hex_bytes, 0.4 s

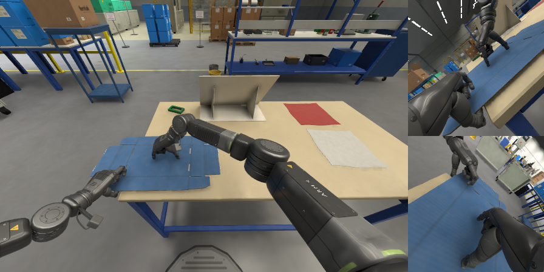R -181 517 390, -2 100 1, -100 -2 -1, 69, tips 15 -13 122, 15 100 125, 6 44 74, -10 40 66, -21 39 59. L -336 529 273, 12 88 45, -22 47 -86, 27, tips 17 -18 107, 17 -76 108, 6 -44 74, -10 -40 67, -21 -39 60. Base. Head 0 39. Camera 531, 0 70 72, 100 0 0

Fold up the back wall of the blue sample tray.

8008008008008008006E18008008008008008008008008008008008008008008007FE776753800800800BC27FC7EA7F5800800800800800800800800800800800800800800800800800
